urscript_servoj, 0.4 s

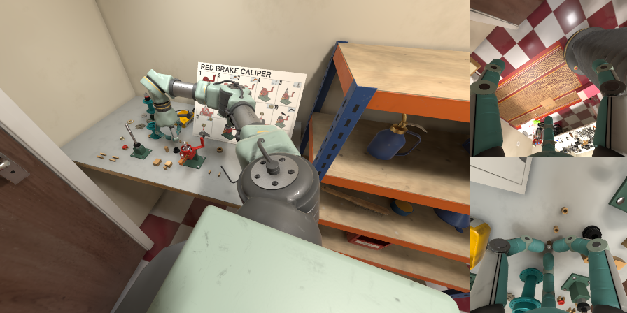R joints 72 62 -68 72 -138 114 65, 514 -514 14, 0 0 -100, 7 100 0, 15, tips 0 -16 132, 14 8 132, -13 7 132. L joints -10 119 30 123 -91 106 -81, 326 357 242, 0 0 -100, 0 -100 0, 142, tips 0 82 147, 71 -41 147, -71 -41 147. Torso joints 316. Base. Head -68 46. Camera 54 -75 502, 26 -65 -72, -93 -37 0
servoj([1.2565, 1.0776, -1.1782, 1.2575, -2.4033, 1.9922, 1.1322]) # right
rq_move(227) # right
set_thumb([0.000, -0.016, 0.132]) # right
set_index([0.014, 0.008, 0.132]) # right
set_middle([-0.013, 0.007, 0.132]) # right
servoj([-0.1819, 2.0818, 0.5174, 2.1513, -1.5820, 1.8500, -1.4076]) # left
rq_move(0) # left
set_thumb([0.000, 0.082, 0.147]) # left
set_index([0.071, -0.041, 0.147]) # left
set_middle([-0.071, -0.041, 0.147]) # left
set_torso([0.316])
set_base([0.000, 0.000, 0.0000])
set_head([-1.1919, 0.8005])

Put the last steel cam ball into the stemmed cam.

servoj([1.2381, 1.0752, -1.1740, 1.2537, -2.3973, 1.9724, 1.1319]) # right
set_thumb([0.000, -0.015, 0.132]) # right
set_middle([-0.013, 0.008, 0.132]) # right
set_base([0.000, 0.000, -0.0001])
set_head([-1.1904, 0.8003])
